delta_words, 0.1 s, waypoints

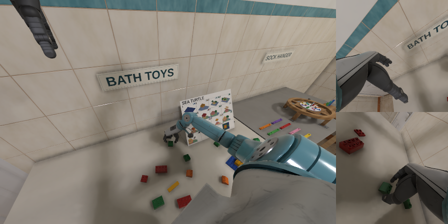R 18 605 460, 1 100 0, -100 1 5, 28, tips 15 17 124, 15 77 125, 6 44 74. L -246 36 266, 0 100 0, 63 0 -77, 96, tips 15 12 123, 21 -106 124, 4 -106 125. Base. Camera 635, 0 62 79, 100 0 0

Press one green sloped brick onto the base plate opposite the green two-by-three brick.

R down 8 tipaway 0 close 9t500508499i500494499m500500498 L right 1 tipaway 0 B500500500
